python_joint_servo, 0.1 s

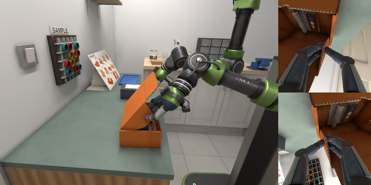R joints -22 -8 114 -39 -83 -59, 530 -116 963, 62 23 -75, -11 97 21, 0, tips 0 -6 144, 12 7 146, -12 8 146. L joints -22 -8 114 -39 -82 -59, 530 117 962, 62 -23 -75, 11 97 -21, 0, tips 0 7 144, 12 -7 146, -12 -8 146. Torso joints 720. Base. Camera 570 578 1240, -1 -93 -38, -100 -1 3
right.servo_j([-0.382, -0.132, 1.985, -0.674, -1.440, -1.032])
right.gripper.move(0.000)
right.move_thumb(0.000, -0.006, 0.144)
right.move_index(0.012, 0.007, 0.146)
right.move_middle(-0.012, 0.008, 0.146)
left.servo_j([-0.379, -0.132, 1.983, -0.674, -1.437, -1.037])
left.gripper.move(0.000)
left.move_thumb(0.000, 0.007, 0.144)
left.move_index(0.012, -0.007, 0.146)
left.move_middle(-0.012, -0.008, 0.146)
torso.move(0.720)
base.move(0.000, 0.000, 0.000)

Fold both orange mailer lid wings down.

right.servo_j([-0.443, -0.257, 1.931, -0.840, -1.202, -0.752])
right.move_thumb(0.000, 0.013, 0.134)
right.move_index(0.012, -0.011, 0.136)
right.move_middle(-0.012, -0.011, 0.136)
left.servo_j([-0.436, -0.262, 1.930, -0.835, -1.183, -0.746])
left.move_thumb(0.000, -0.013, 0.133)
left.move_index(0.012, 0.010, 0.138)
left.move_middle(-0.012, 0.011, 0.138)
